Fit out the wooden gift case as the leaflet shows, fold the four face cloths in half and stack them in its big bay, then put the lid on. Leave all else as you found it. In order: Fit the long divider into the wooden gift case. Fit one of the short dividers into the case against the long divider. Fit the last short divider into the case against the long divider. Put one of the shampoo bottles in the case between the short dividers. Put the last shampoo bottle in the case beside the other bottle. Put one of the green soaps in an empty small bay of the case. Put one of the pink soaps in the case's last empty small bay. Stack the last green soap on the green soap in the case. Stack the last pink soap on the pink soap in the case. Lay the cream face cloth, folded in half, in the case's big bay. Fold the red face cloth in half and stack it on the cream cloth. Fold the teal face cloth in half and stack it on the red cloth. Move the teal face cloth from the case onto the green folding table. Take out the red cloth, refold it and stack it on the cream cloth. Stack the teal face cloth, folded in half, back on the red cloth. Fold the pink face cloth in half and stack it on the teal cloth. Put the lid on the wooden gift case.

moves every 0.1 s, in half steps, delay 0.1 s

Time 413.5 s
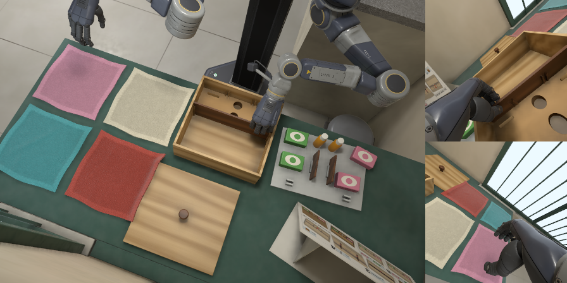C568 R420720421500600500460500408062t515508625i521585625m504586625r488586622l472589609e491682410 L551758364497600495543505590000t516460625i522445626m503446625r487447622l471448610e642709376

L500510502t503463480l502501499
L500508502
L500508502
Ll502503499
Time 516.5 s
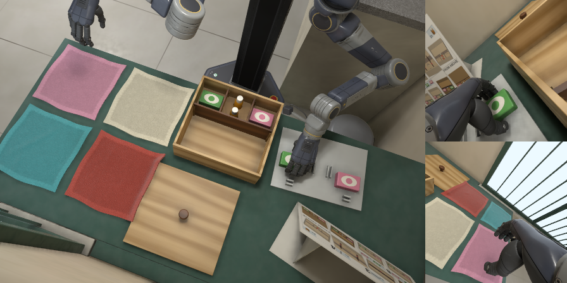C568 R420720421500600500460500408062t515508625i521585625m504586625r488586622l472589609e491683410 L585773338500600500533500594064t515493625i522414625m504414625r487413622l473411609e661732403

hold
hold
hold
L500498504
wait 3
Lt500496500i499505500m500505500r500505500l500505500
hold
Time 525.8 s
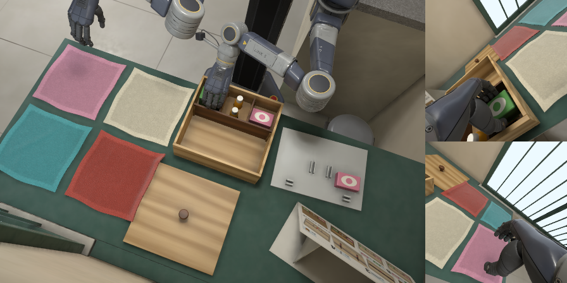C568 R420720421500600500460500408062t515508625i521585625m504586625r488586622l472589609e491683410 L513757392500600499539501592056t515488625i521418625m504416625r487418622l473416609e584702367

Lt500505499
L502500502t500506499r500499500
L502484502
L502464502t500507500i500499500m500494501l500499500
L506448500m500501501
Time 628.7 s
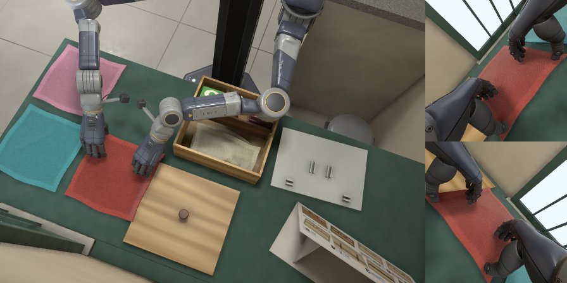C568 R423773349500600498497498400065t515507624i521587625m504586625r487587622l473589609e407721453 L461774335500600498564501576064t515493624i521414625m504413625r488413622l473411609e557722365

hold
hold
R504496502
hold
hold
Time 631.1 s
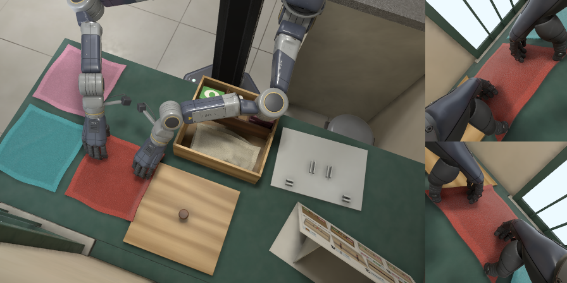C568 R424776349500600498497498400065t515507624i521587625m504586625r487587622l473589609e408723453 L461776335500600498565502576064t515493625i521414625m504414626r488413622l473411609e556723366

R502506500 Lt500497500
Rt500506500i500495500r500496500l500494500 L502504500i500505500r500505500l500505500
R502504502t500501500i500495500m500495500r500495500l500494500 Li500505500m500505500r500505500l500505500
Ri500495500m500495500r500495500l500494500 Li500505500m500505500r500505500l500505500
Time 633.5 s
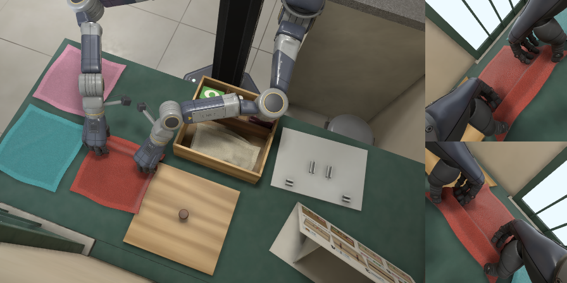C568 R424776349500600497497497400041t514506624i522566626m504560626r487548622l472550609e408723453 L460776335499600498565502576035t514494625i522443626m504446626r488449623l473449609e556723366

Rm500494499 Lm500506500r500502499
Rt501514500i499495499m500497499r500508500l500504500 Lm500506500
Rt502530497i499487497m500494497r500508500l500507500 L508510499t502484499i499504499m500503498r500502499
Rt504543490i499480493m501490495r500506500 Lt503468496i499512496m500507496r500503499
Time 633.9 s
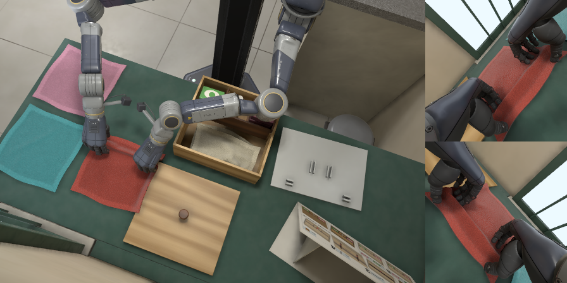C568 R424776349500600497497497400029t515516624i521562625m504557625r487553622l472553609e408723453 L460776335499600498565502576031t514492625i521444625m504449626r488451622l473451609e556723366

Rt504542487i499478492m501487495r500499500l500501500 Lt504455489i498519492m501511494r501504498
Ri499484494m500488497r500495500l500496500 L508508499t504459486i498520491m501512494r501504498
Rt502523490i498485494m500489497r500494500l500494500 Lt503470488i499517493m501510496
R502506504t503525489i497483494m501487496r500495500l501495500 L508508499t503470488i499518493
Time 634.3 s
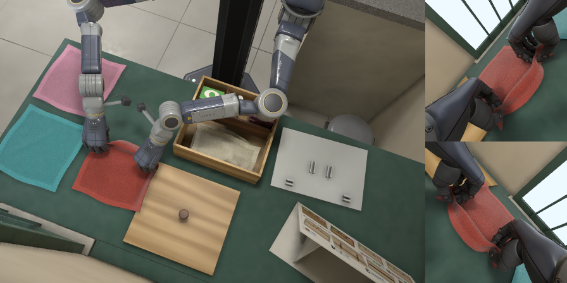C568 R424777349500600497497497400001t516535621i521552623m503550624r487550622l472552609e408723453 L460777335499600498565502576001t516470623i521453623m504454624r488454620l473451609e556723366

R500506504t503527488i498481493m502487495 Lt503469487i498518492
Rt504528488i500480492m500487495 Lt504466485i498519490
Rt503530486i498480491 Lt504465485
Rt504532485i497479490
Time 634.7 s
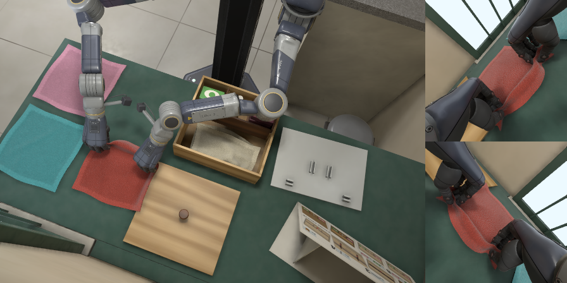C568 R424776349500600497497497400001t516533622i522550625m504548625r487547622l473549609e408723453 L460777335499600498565502576000t516471623i521455624m503456624r488454620l473451609e556724366

Rt504533485i497479490 Lt504464484
Ri497478490
R500500504 L508502501
R502488500t504534484i497478489 L504490500
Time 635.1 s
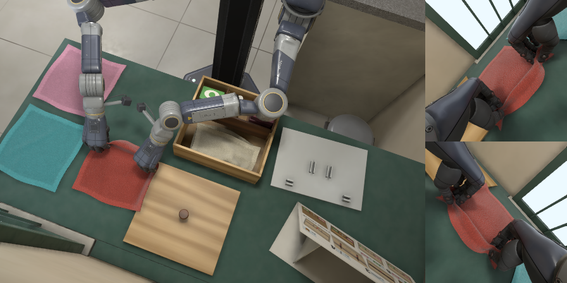C568 R424776349500600497497497400001t515532623i522549625m504548625r487547622l473549609e408723453 L460777335499600498565502576000t516470623i521454624m503456624r488454620l473451609e556723366

R502476498502500500500t504536484 L502476498
R502464500i497478489 L502464498
R502456502 L504456502
R502450502502500500500 L504450502502500500500
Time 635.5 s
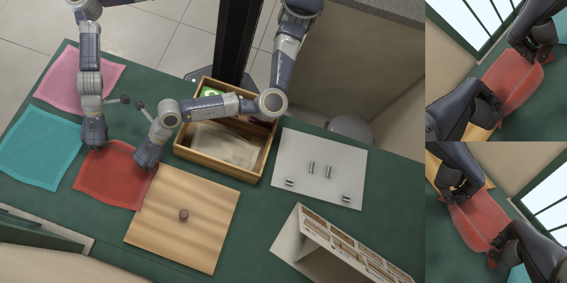C568 R424770349500600498497498400001t515533624i521550625m504548626r487547622l473549609e407720452 L460770335500600498565502576000t516470623i521454624m503456624r488455620l473451609e556721365

R500446500t504536483e495466489 L502446500e496470496
R500442498e495464489 L502442498e494466495
R500438498502498500500e497466490 L502438500e496466496
R502436500e499468486 L502434500
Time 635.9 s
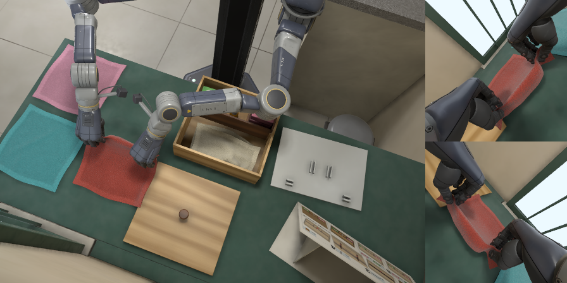C568 R424758348500600500498500400001t515533624i521550625m504548626r487547622l473549609e406713451 L460758334500600499564501577000t516470623i521454624m503456624r488455620l473451609e556714364

R502432500e499466492 L504432500
R504432500e501466488 L504432500
R504432500e501468490 L506432503
R506432503498500500500 L506432503
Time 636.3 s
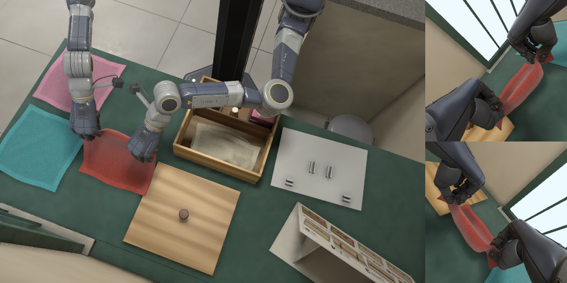C568 R424743348500600500498500400001t515533624i521550625m504548626r487547622l473549609e406705449 L460743334500600499564501576000t516470623i521454624m503456624r488455620l473451609e555706364

R508432503498500502500 L508432503498502500500
R508430503496500502500e503462492 L508430503496502502500
R508432503496500502500 L510432505496500502500
R510432505496500502500 L512432505496500502500
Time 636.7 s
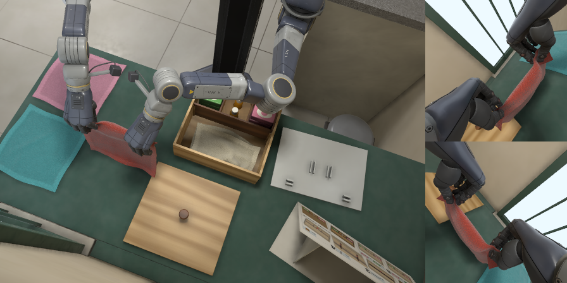C568 R425728348499600497498497400001t515533624i521550625m504548626r487547622l473549609e406698449 L461728335499600497565503576000t516470623i521454624m503456624r488455620l473451609e555700364

R510432503496500502500 L512432505496500502500
R510432503496500502500e507464495 L510432503496500502500
R512434503496500502500e507474491 L512434503496500502500e500462504
R516438506496500502500e506494484 L516438506496500502500
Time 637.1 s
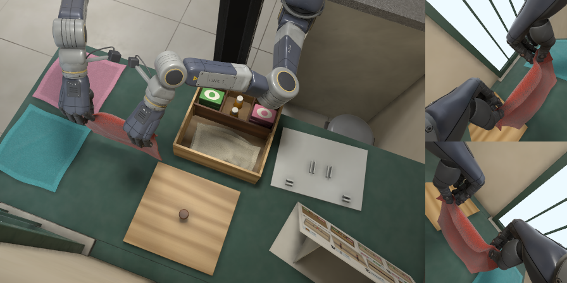C568 R426714349498600494498494400001t515533624i521550625m504548626r487547622l473549609e407692448 L463714335498600493565506576000t516470623i521454624m503456624r488455620l473451609e555692364

R521444506496498502500e506500480 L521444506
R530454505e509500475 L529454507498500500500
R538462506498500502500e508498477 L537462508496500500500
R546470507e508498479 L545472509
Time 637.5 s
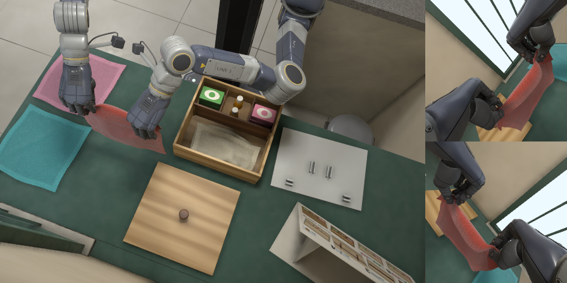C568 R432704349497600492499492400001t515533624i521550625m504548626r487547622l473549609e408691444 L468704336498600491565509576000t516470623i521454624m503456624r488455620l473451609e559687364

R551480509i497477488e511504471 L553480509500500502500
R559488510e511508471 L561488510
R565494509e511500475 L565494511500498500500
R569498509500498502500e510490481 L569498511
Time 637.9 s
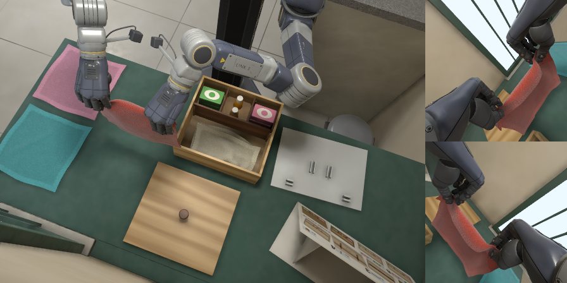C568 R444701351497600491499491400001t516534624i522550626m504548626r487547622l473549609e410692439 L480701338497599490564510576000t516470623i521454624m503456624r488455620l473451609e570687362

R569498511 L569498511
R569498511 L569498511
R569498509 L569500511
R567500509 L569500511
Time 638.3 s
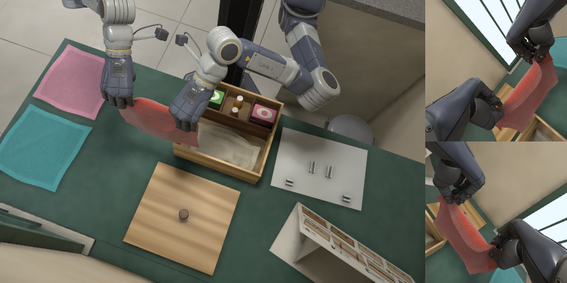C568 R459701353496600491500491400001t516534624i522550626m504548626r487547622l473549609e413689434 L495701340497599490564510576000t516470623i521454624m503456624r488455620l473451609e583690362

R567500511 L569500511e558508506
R569498511 L567498513
R569498511500498500500e523480472 L567498513500498498500
R567498511e523482474 L567500511
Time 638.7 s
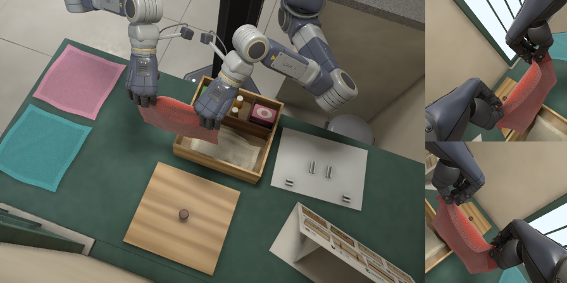C568 R474701355496600491500491400001t516534624i522550626m504548626r487547622l473549609e418685428 L510701342497599490563510577000t516470623i521454624m503456624r488455620l473451609e596692363

R565498511e527482471 L567498511
R565500511e531482469 L565498513
R563500510e531484471 L563498512
R561500510500498498500e533486471 L561500510
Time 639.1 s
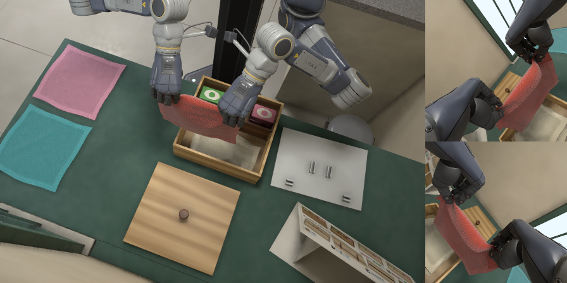C568 R488701356496600491500491400001t516534624i522550626m504548626r487547622l473549609e425681422 L524701344497599490563510577000t516470623i521454624m503456624r488455620l473451609e607696367

R557502510 L557504510502498500500
R549508509 L551508511
R543514508502500500500 L543514510504500498500
R537518510504500498500 L537518510
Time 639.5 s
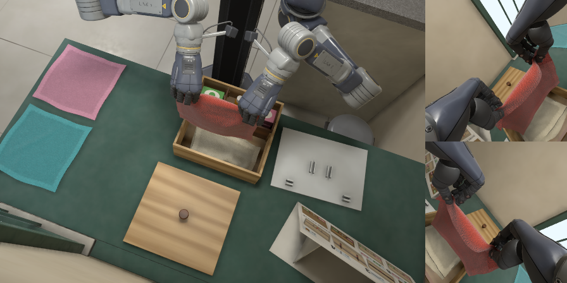C568 R499703358497600492501492400001t516534624i522550626m504548626r487547622l473549609e431679416 L536703346497600492563508577000t516470623i521454624m503456624r488455620l473451609e616701371

R529522509504500498500 L531520507504500496500
R523524508504500498500 L525524507506500497500
R520526506506500497500 L519528508506500497500
R516528506506500497500 L515528508
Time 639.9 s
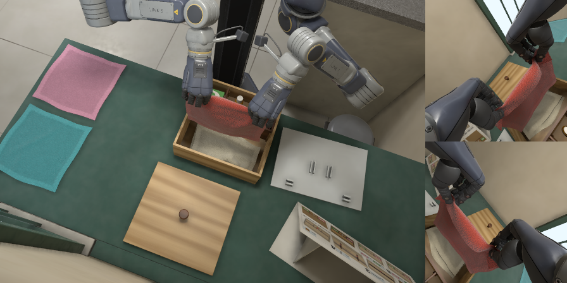C568 R505708359498600496501496400001t516534624i522550626m504548626r487547622l473549609e434681413 L542708347499600495563504578000t516470623i521454624m503456624r488455620l473451609e620706373

R511528507504498498500e503508494 L512526505504500498500e515518510
R509526507504498498500 L510526505506500499500
R505524507504500498500 L507524507506500499500
R506522505504500498500 L503520506504500498500
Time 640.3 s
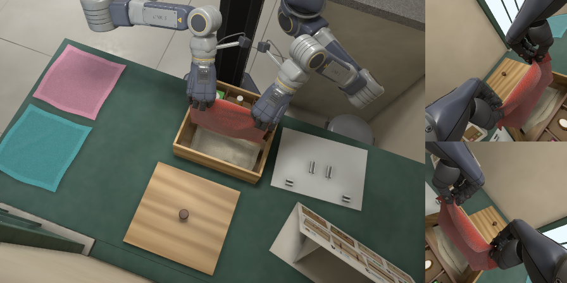C568 R508714360499600500501500400001t516534624i522550626m504548626r487547622l473549609e435683411 L544714348500600499563501578000t516470623i521454624m503456624r488455620l473451609e623710376

R504514504 L502514504502500498500
hold
R498500504
hold
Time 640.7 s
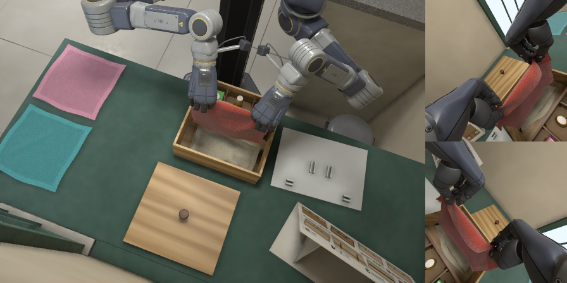C568 R508716360500600501502501400001t516534624i522550626m504548626r487547622l473549609e435684411 L544716349500600500563500578000t516470623i521454624m503456624r488455620l473451609e623711376

L500498502
hold
hold
R498500504 L498500502
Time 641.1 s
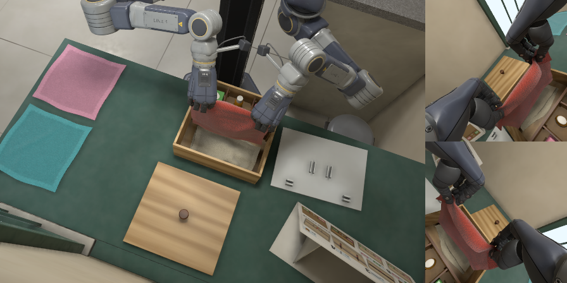C568 R508716360500600501502501400001t516534624i522550626m504548626r487547622l473549609e435684411 L545716348500600500563500578000t516470623i521454624m503456624r488455620l473451609e623711376

R496500504
L498498504
hold
hold
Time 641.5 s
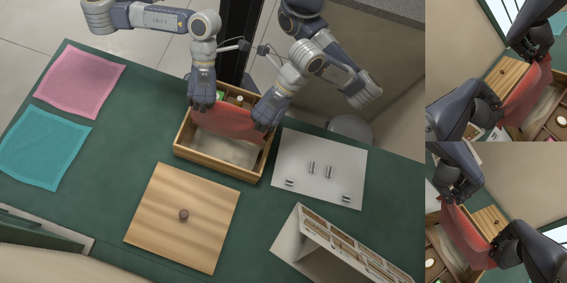C568 R508716360500600501502501400001t516534624i522550626m504548626r487547622l473549609e434684411 L544716349500600500563500578000t516470623i521454624m503456624r488455620l473451609e623711376

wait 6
R501502508 L501502508
R504504517 L505504515
R506506523 L508506521
R509508527 L509508527
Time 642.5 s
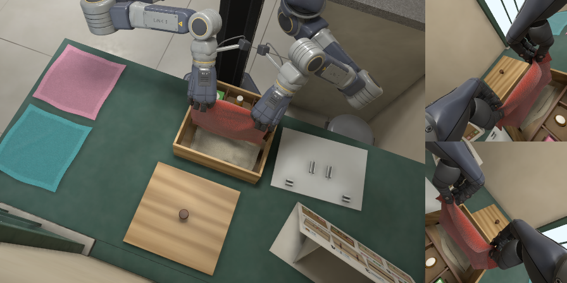C568 R508717362500600500502500400001t516534624i522550626m504548626r487547622l473549609e434684411 L545717350500600500563500578000t516470623i521454624m503456624r488455620l473451609e624713377

R509510529 L511512529e526496521
R511510531 L513512529e535486528
R511510533 L511512529e528494523
R509512531 L509514527
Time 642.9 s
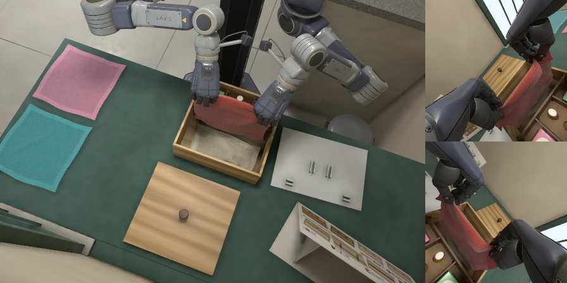C568 R511719368500600500501500400001t516534624i522550626m504548626r487547622l473549609e435685411 L548720356500600500563500578000t516470623i521454624m503456624r488455620l473451609e629711382

R504518520e500502500 L506520519500502500500
R501524512e500504500 L503524508
R498524500 L498524496
R495524491 L493522487
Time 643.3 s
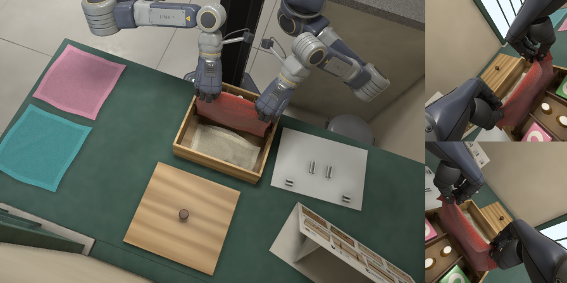C568 R512724372500600500501500400001t516534624i522550626m504548626r487547622l473549609e435686411 L549724359500600500563500577000t516470623i521454624m503456624r488455620l473451609e631716384

R490520483 L490518479
R488516477 L490514475
R489512473 L490512475
R489512473 L490512475
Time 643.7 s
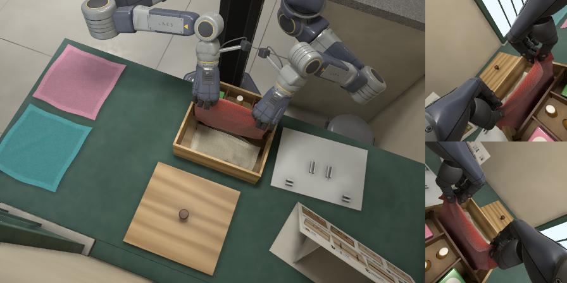C568 R510728367500600501502501400001t516534624i522550626m504548626r487547622l473549609e434689410 L547728354500600500563500577000t516470623i521454624m503456624r488455620l473451609e629718383

R488514477 L490514475
R488518477e496508502 L490516477
R490520479 L490520477
R490520479 L492522479
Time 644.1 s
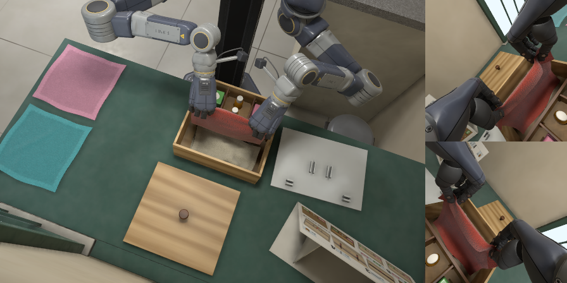C568 R508732361500600501502501400001t516534624i522550626m504548626r487547622l473549609e433691411 L545732348500600500563500577000t516470623i521454624m503456624r488455620l473451609e627721382

R490522479 L492522479e490524497
R490522479 L492520479e486524495
R490522479 L492520481
R490522481 L492522481
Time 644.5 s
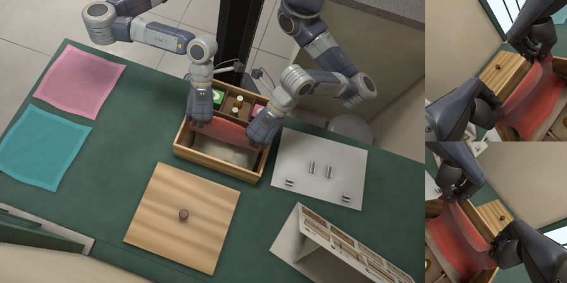C568 R507737356500600501502501400001t516534624i522550626m504548626r487547622l473549609e432695410 L543737343500600500563500577000t516470623i521454624m503456624r488455620l473451609e625725381

R490522481 L492522479
R490522481 L492522479
R490522479e498510500 L492522479
R492522479e504508496 L492520479
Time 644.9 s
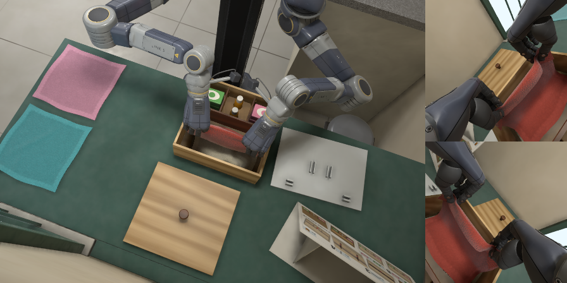C568 R505742351500600501502501400001t516534624i522550626m504548626r487547622l473549609e432698410 L541742338500600500563500577000t516470623i521454624m503456624r488455620l473451609e623727381

R492522479e504512496 L492520479
R492524481e498516500 L494522481
R491524487 L495522487
R495522493 L496522496
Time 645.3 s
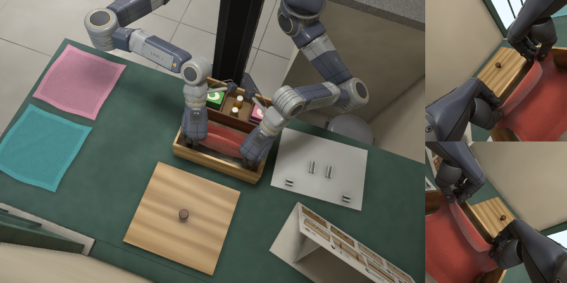C568 R503747346500600501502501400001t516534624i522550626m504548626r487547622l473549609e433700410 L540747333500600500563500577000t516470623i521454624m503456624r488455620l473451609e622729381

R498524504 L500524504
R503524512 L505524511
R504526519 L506524519
R506526521 L506524521
